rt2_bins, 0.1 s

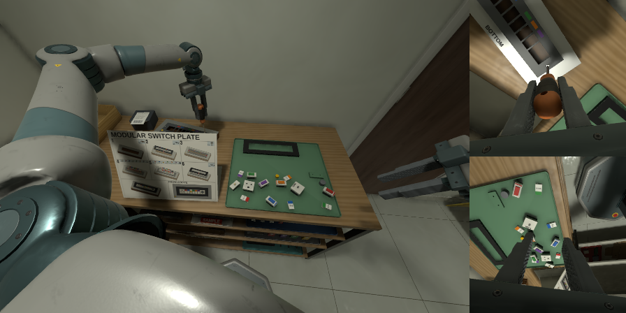R 505 -231 282, 0 43 -90, -100 0 0, 46. L 636 478 200, 0 0 -100, 94 -34 0, 32. Base. Head 27 50. Camera 123 35 671, 57 29 -77, 45 -89 0

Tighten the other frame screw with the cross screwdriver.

0 128 128 128 128 128 128 163 128 128 128 128 129 84 210 128 128 128 128 128
